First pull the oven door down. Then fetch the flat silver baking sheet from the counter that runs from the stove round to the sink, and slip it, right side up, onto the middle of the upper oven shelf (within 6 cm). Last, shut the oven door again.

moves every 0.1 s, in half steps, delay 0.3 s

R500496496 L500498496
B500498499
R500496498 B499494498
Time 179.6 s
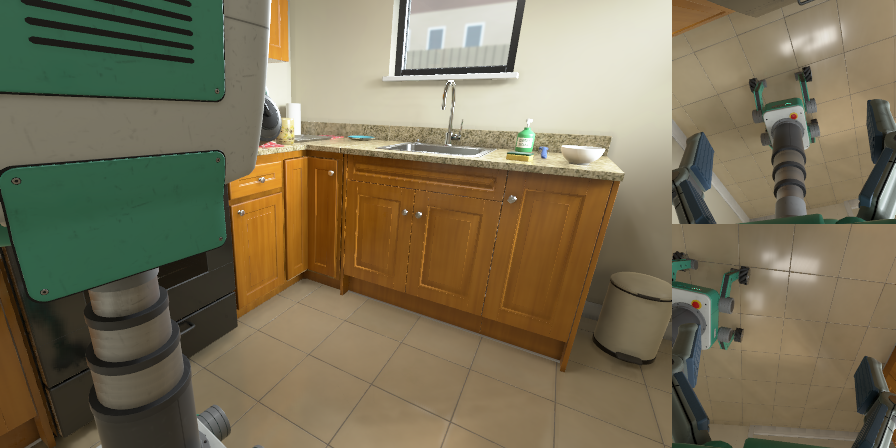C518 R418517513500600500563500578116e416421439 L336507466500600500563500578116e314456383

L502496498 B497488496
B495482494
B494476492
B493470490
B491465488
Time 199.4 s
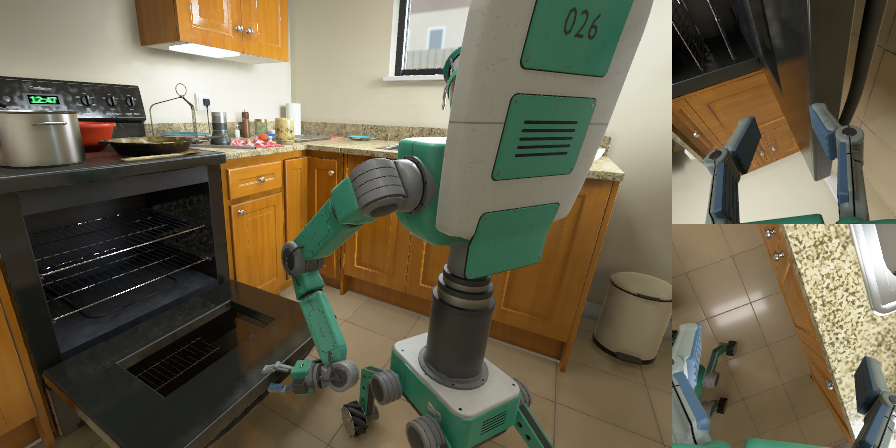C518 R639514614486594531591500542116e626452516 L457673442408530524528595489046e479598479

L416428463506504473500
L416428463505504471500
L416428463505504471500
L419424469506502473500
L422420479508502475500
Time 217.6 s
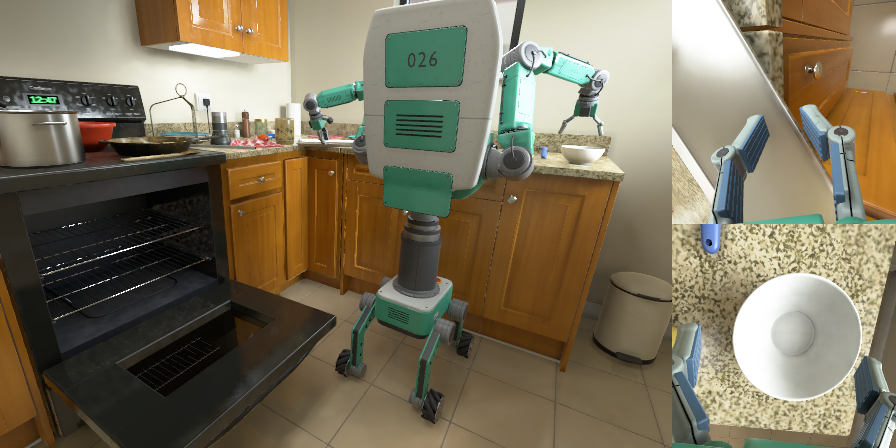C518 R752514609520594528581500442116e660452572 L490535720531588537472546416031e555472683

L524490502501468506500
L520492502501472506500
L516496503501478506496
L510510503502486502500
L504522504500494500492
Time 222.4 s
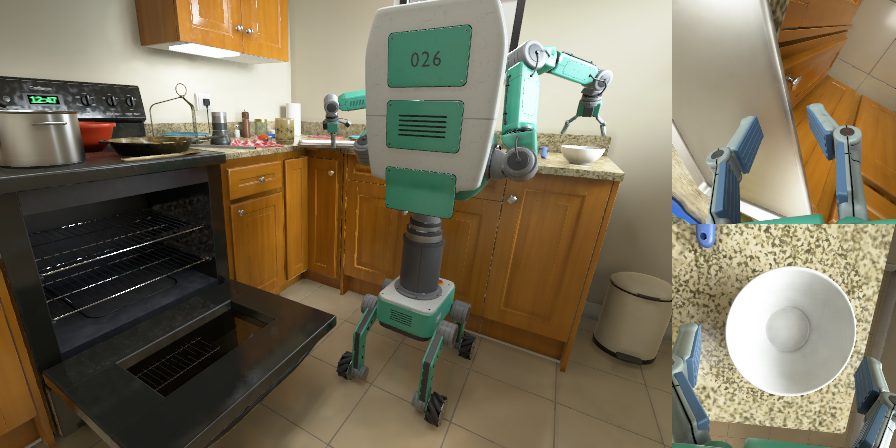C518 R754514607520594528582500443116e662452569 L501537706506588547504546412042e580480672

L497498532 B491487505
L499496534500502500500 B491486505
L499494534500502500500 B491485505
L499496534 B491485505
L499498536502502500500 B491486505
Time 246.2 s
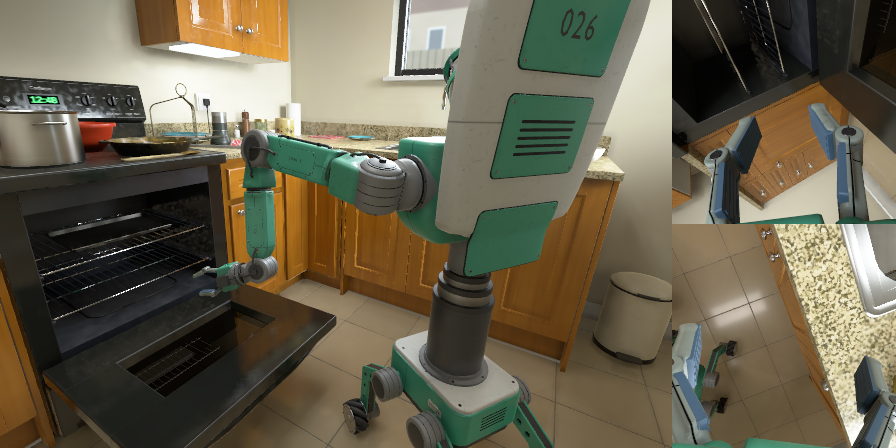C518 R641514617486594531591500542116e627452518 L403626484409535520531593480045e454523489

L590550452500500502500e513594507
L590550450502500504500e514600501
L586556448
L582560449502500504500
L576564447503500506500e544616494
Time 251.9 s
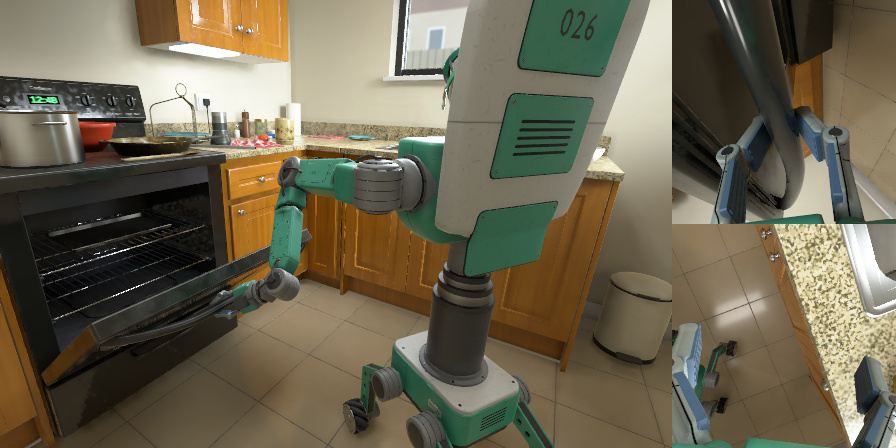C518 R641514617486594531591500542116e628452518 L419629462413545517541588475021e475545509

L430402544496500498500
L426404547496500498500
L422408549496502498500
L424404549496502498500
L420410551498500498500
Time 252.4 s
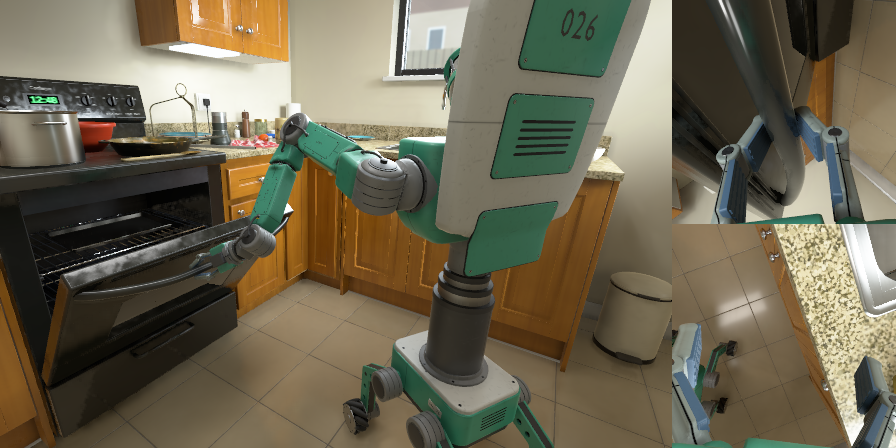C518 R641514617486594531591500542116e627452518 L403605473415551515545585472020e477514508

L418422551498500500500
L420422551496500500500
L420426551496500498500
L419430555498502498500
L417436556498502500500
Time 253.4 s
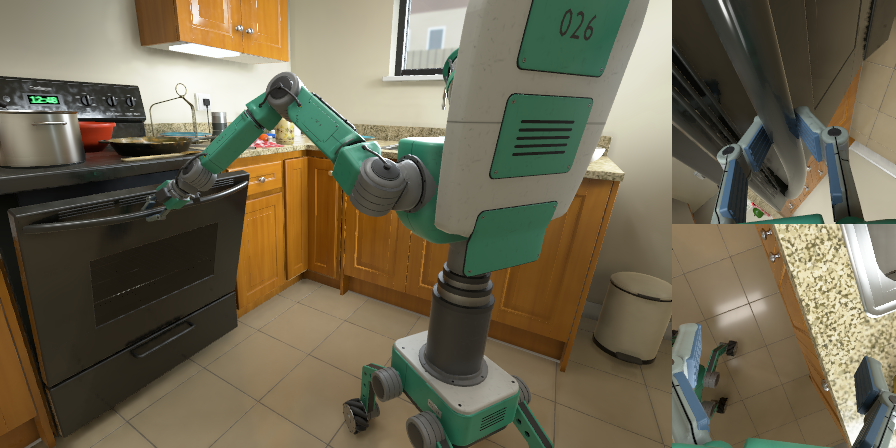C518 R641514617486594531591500542116e627452518 L359573501420559512553578466019e471489491

L453472534500502502500
L462476529
L464478527
L466478527
L470480525
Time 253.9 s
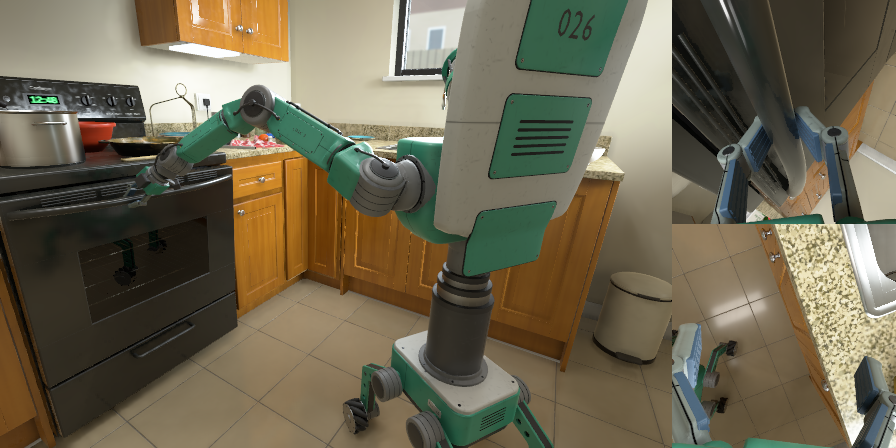C518 R641514617486594531591500542116e628452518 L341567513422562511555576465019e457496481

L483482516
L499482506500502504500
hold
L500480504500502504504
hold
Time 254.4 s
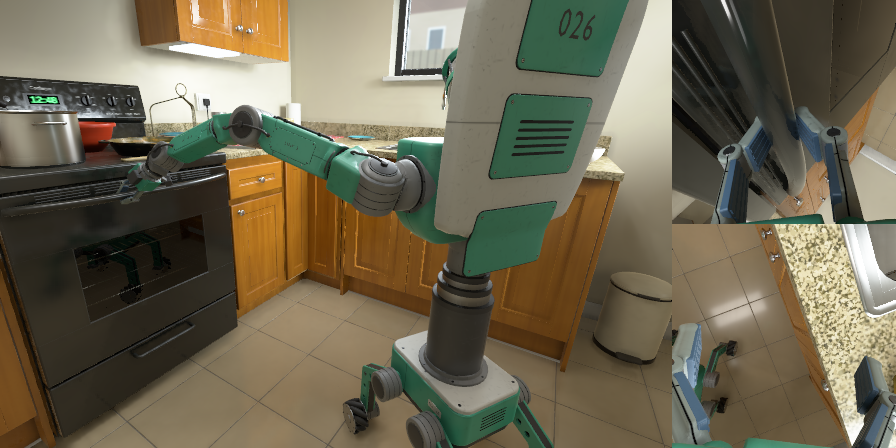C518 R641514617486594531591500542116e628452518 L333566517422562510556576466017e450507478

L497488506500504504522
hold
hold
L506504499498500500500
L508500499498500500509
L524486496
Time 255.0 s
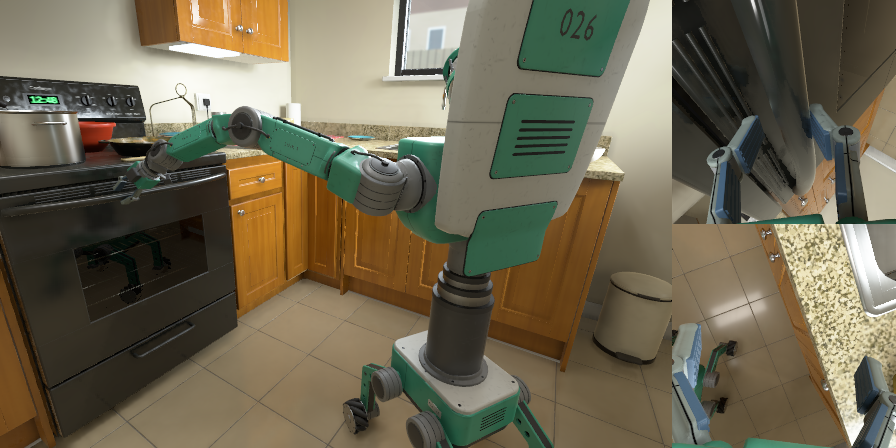C518 R641514617486594531591500542116e628452518 L332564518421561512554577465039e450508478

L543470492500500500513
L565452490
L579440487500500500513
L585434486
L583436485500500498508
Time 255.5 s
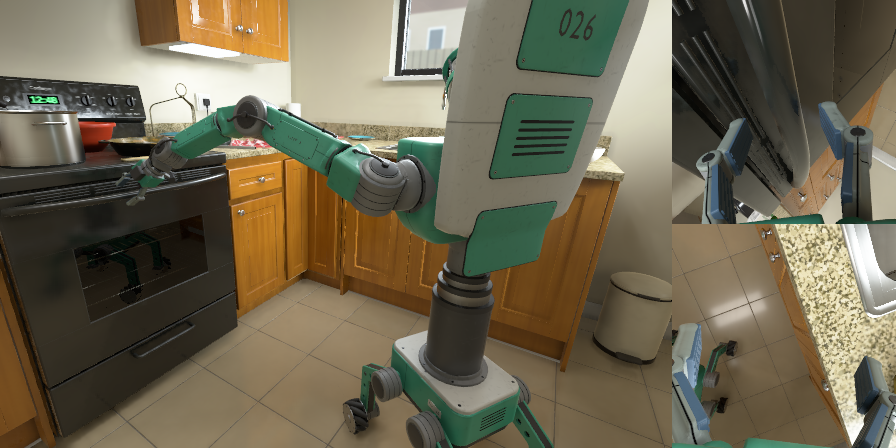C518 R641514617486594531591500542116e628452518 L337562517421560511554577465061e453502479

L569446488
L551460491
L528478496
L512492499
hold
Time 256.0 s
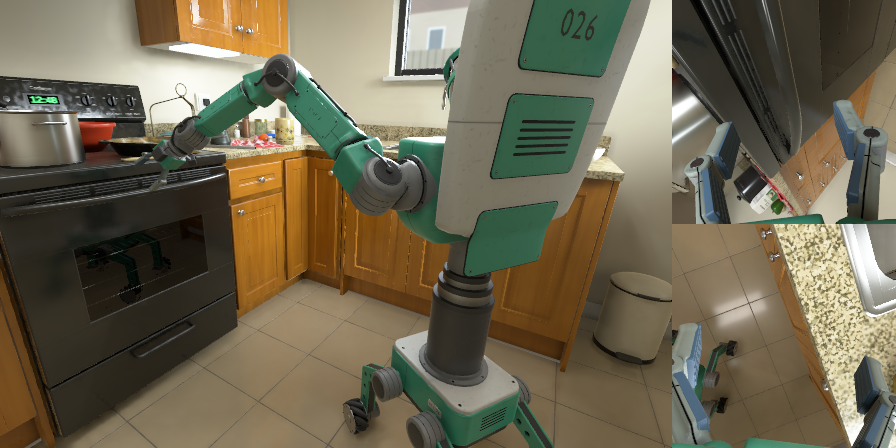C518 R641514617486594531591500542116e628452518 L357547514421560512554577465080e471479481

hold
hold
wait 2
L504496500
hold
hold
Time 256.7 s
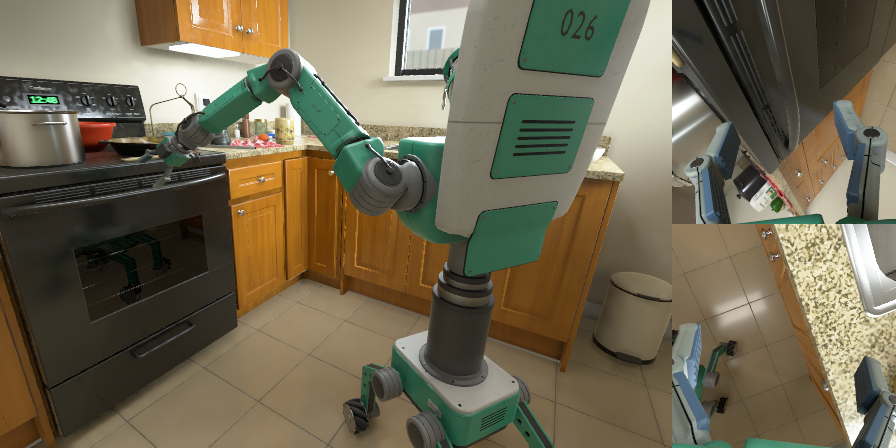C518 R641514617486594531591500542116e627452518 L359546514422561511554576465080e474476481

hold
hold
hold
hold
hold
hold
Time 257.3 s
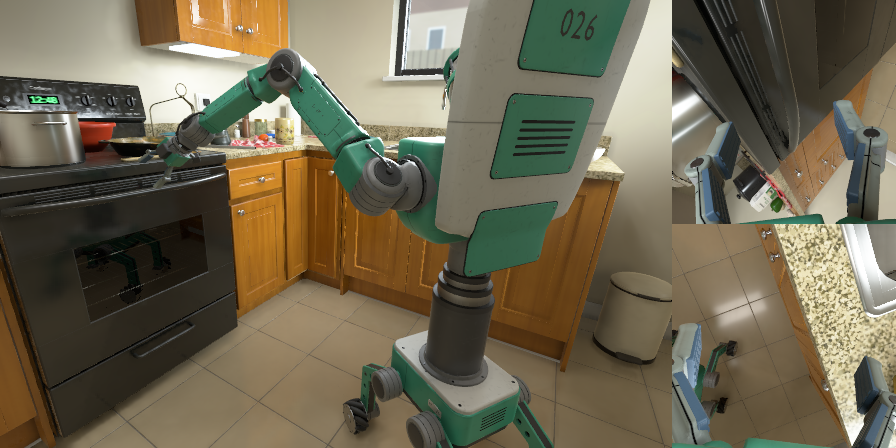C518 R641514617486594531591500542116e627452518 L359546514422561511554576465080e474476481

hold
hold
hold
hold
hold
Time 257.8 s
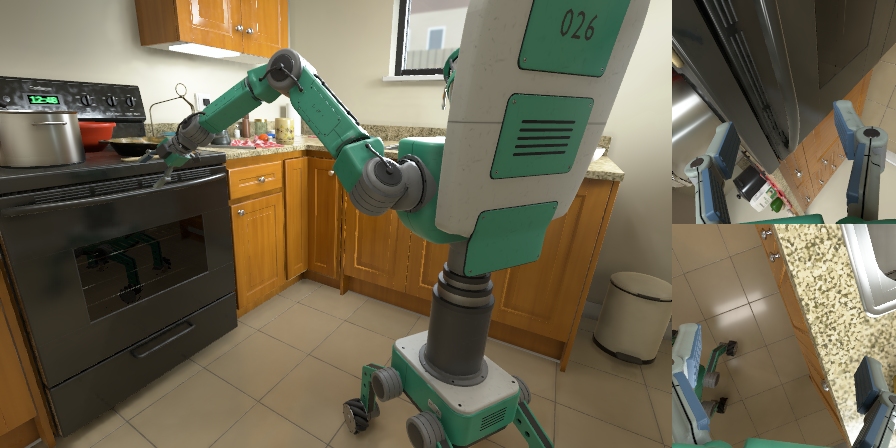C518 R641514617486594531591500542116e627452518 L359546514422561511554576465080e474476481

done
